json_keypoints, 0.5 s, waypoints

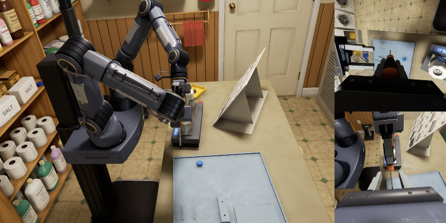R 389 -225 258, 0 71 -71, 100 0 0, 47. L 390 -158 239, 0 -66 -75, -1 75 -66, 29. Base. Camera 489 -1052 867, -14 81 -57, 99 10 -10
{"right": {"points": [389.8, -309.9, 343.1, 355.7, -225.1, 258.3, 423.2, -224.9, 258.2]}, "left": {"points": [389.4, -79.4, 329.1, 389.2, -140.1, 222.7, 389.9, -176.9, 254.9]}, "base": [0.0, 0.0, 0.000]}

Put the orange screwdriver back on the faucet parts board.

{"right": {"points": [390.0, -272.2, 304.2, 356.1, -187.7, 219.1, 423.6, -187.5, 219.2]}, "left": {"points": [389.2, -79.1, 329.1, 389.2, -150.8, 232.3, 389.5, -165.8, 245.6]}, "base": [0.0, -0.1, 0.000]}
